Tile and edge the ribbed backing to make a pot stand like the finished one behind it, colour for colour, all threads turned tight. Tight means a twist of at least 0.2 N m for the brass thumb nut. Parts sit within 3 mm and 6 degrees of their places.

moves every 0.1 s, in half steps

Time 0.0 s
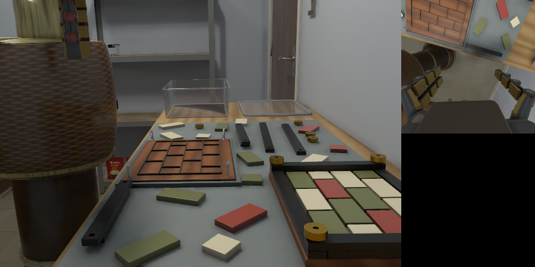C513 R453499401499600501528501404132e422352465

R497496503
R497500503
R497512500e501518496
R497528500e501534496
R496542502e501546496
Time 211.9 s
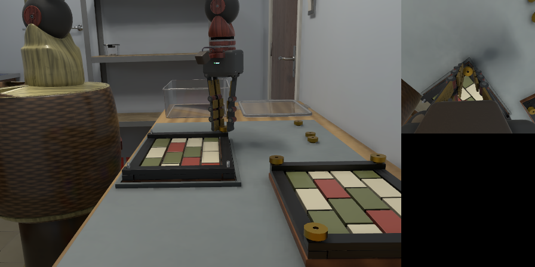C513 R515544479500600500574500433024e455390497

R496496502501618499500
R496496502501618499500
R497494503500618500500
R497494503501618501500
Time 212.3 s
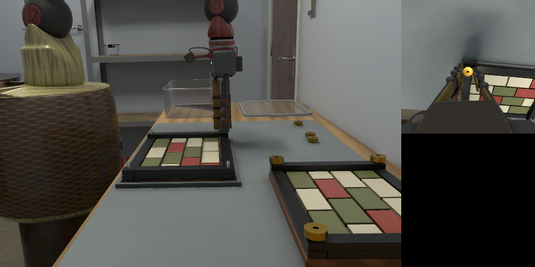C513 R515544479500600500511500401024e455390497

R499494501503618500500
R499494501501618499500
R499494501501618499500
R499494501501618499500
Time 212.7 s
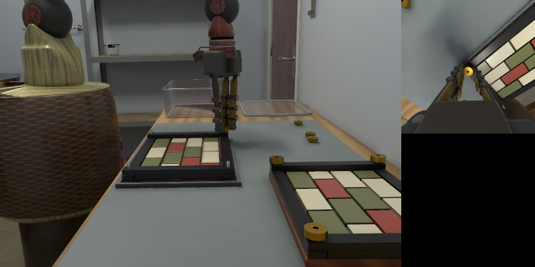C513 R515544479499600500426499432024e455390497

R499494501501618499500
R499494501501618499500
R499494501500618497500
R499494501500618497500
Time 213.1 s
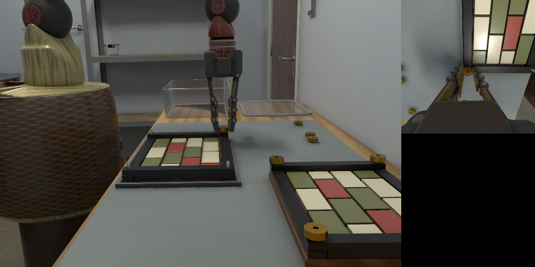C513 R515544479499600500400499509024e455390497

R499494501500618497500
R499494501500618497500
R500494500500618497500
R499494499500618497500
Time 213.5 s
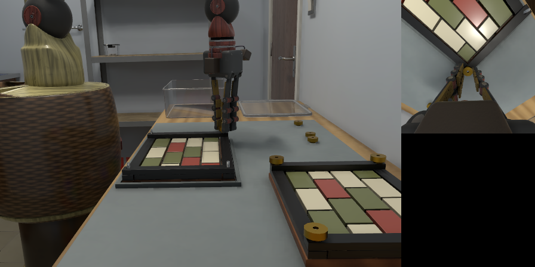C513 R515544479500600500439500580024e455390497

R499494499500618500500
R499494499500610500510
R497494500500572500509
hold
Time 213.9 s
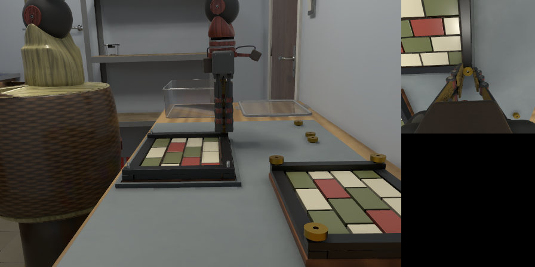C513 R515544479500600500507500600024e455390497

hold
R497498500500500500500
Re514494497
hold
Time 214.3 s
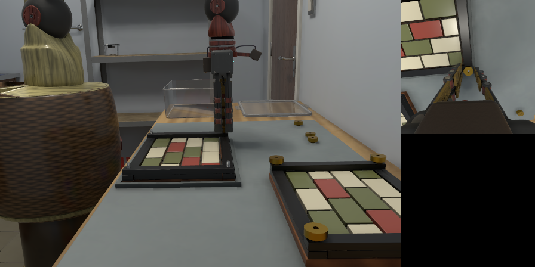C513 R515543479500600500509500600033e455390497

hold
hold
hold
R496496502500454500500
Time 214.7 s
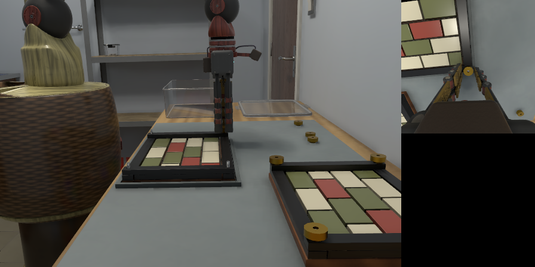C513 R515544479500600500509500600033e456390497

R497496503499408499500
R499496501499384499500
R499496501500382500500
R497496500499382501500
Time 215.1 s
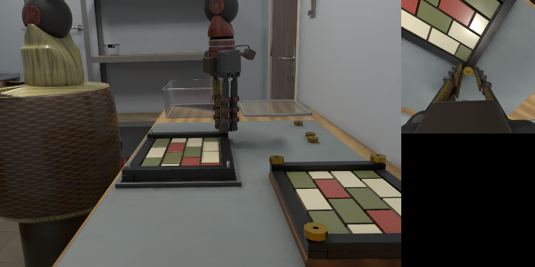C513 R515543479500600500441500581033e455390497

R497496500499382501500
R496496502500382500500
R497496503500382500500
R499498501499382499500
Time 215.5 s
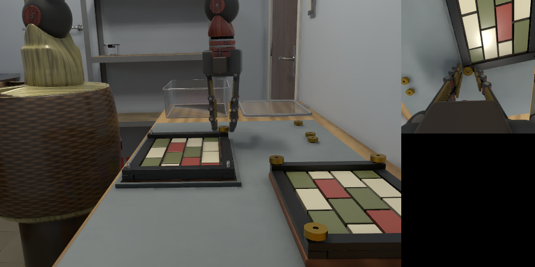C513 R515543479500600500402500521033e455390497

R499498501499382499500
R497496500500382500500
R497496500499382501500
R497496500499382501500
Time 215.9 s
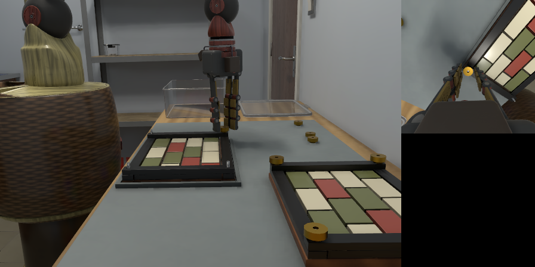C513 R515543479500600500425500433033e455390497

R497498503500382500500
R499496501500384500500
R497496500499384499500
R497496500499382499500
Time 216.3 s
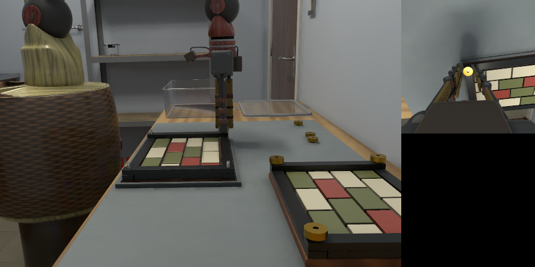C513 R515543479500600500498500400033e455390497

R496496502500382500500
R499496501499382501500
R499498501497382500500
R499498501499382499500
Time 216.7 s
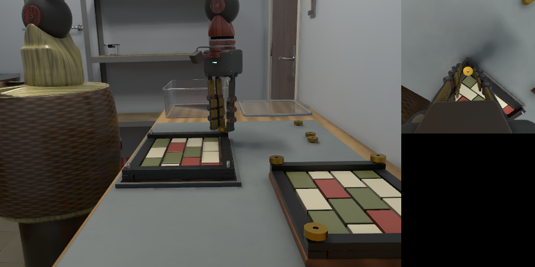C513 R515544479500600500573500432033e455390497

R497496503500382500500
R497496500500382500500
R497496500500382500500
R497496500499382499500
